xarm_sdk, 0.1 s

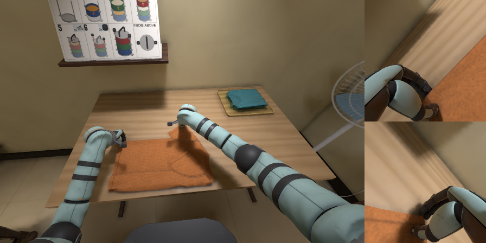R 630 -55 793, 0 0 -100, 100 0 0, 22, tips 12 22 104, 17 57 105, 3 56 105. L 535 252 793, 0 0 -100, -100 0 0, 21, tips 13 -22 104, 18 -57 105, 4 -56 105. Base. Head -5 42. Camera 131 -7 1383, 66 -7 -75, -9 -100 1
right.set_servo_cartesian([629.6, -54.6, 793.3, -179.8, 0.0, 89.8])
right.set_gripper_position(228)
right.move_thumb(11.9, 22.1, 104.5)
right.move_index(17.5, 56.7, 105.0)
right.move_middle(3.3, 56.0, 105.4)
left.set_servo_cartesian([535.4, 252.3, 793.1, -179.9, -0.2, -89.8])
left.set_gripper_position(225)
left.move_thumb(12.5, -22.2, 104.1)
left.move_index(18.0, -56.6, 105.0)
left.move_middle(3.6, -55.7, 105.4)
base.move(0.0, 0.0, 0.0)
head.move(-5.1, 42.0)

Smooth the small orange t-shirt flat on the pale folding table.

right.set_servo_cartesian([627.6, -54.9, 790.5, -179.9, 0.1, 89.8])
right.set_gripper_position(146)
right.move_thumb(13.2, 25.8, 104.5)
right.move_index(17.5, 52.7, 105.0)
right.move_middle(3.3, 51.0, 105.4)
left.set_servo_cartesian([533.3, 252.9, 791.5, -179.9, -0.2, -89.8])
left.set_gripper_position(159)
left.move_thumb(12.6, -24.8, 104.2)
left.move_index(18.0, -53.5, 105.0)
left.move_middle(3.6, -50.7, 105.4)
